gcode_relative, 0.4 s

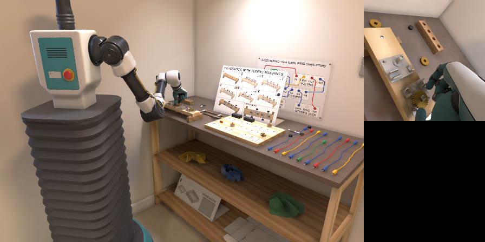R 518 -355 62, 0 -1 -100, 98 -18 0, 22, tips 17 21 107, 17 72 108, 6 43 71, -10 41 62, -21 39 55. Base. Camera -979 -614 510, 93 15 -35, 15 -99 -2

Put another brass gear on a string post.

G91 G1 X3.6 Y0.1 Z19.2 A0.0 B0.0 C0.0 S22.6
M100 (ring) 0.1 -0.1 2.1
M100 (little) -0.4 0.1 2.3
